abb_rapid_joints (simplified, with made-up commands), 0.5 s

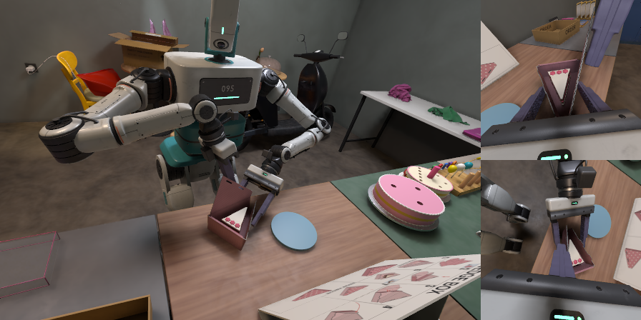R joints 77 47 -70 132 -97 82 -13, 370 -79 119, 17 35 -92, 98 6 21, 0. L joints 53 40 -82 119 -144 32 25, 430 -65 31, 37 -78 -50, -90 -43 0, 85. Torso joints 283. Base. Camera 822 -403 581, -67 50 -55, 52 84 14
T_ROB_R: MoveAbsJ [77.5,47.5,-69.8,131.9,-96.6,81.8,-12.9], v10, fine, tool0;
T_ROB_R: g_MoveTo 0.0;
T_ROB_L: MoveAbsJ [52.7,39.9,-82.1,118.8,-144.1,31.5,24.8], v10, fine, tool0;
T_ROB_L: g_MoveTo 85.2;
Set_torso [282.8];
Set_base [0.0,0.0,0.0];

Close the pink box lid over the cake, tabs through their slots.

T_ROB_R: MoveAbsJ [75.9,44.4,-71.5,125.7,-105.3,78.1,-16.0], v150, fine, tool0;
T_ROB_L: MoveAbsJ [52.7,39.9,-82.1,118.8,-144.1,31.4,24.8], v10, fine, tool0;
Set_base [-0.1,0.0,0.0];
